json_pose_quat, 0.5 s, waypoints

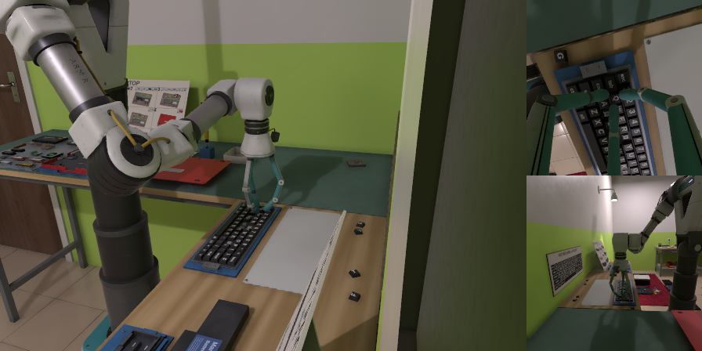R 381 59 25, 0 0 -100, 65 -76 0, 16, tips 0 -16 199, 12 7 200, -11 6 199. Base. Camera 628 -825 474, -24 90 -37, 97 25 -3
{"arm": {"position": [0.381, 0.059, 0.025], "rotation": [0.001, 0.937, 0.349, 0.002], "gripper": 0.016, "thumb": [0.000, -0.016, 0.199], "index": [0.012, 0.007, 0.200], "middle": [-0.011, 0.006, 0.199]}, "base": [0.000, 0.000, 0.000]}

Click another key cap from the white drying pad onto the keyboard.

{"arm": {"position": [0.381, 0.058, 0.025], "gripper": 0.021, "index": [0.013, 0.008, 0.200], "middle": [-0.012, 0.007, 0.199]}}
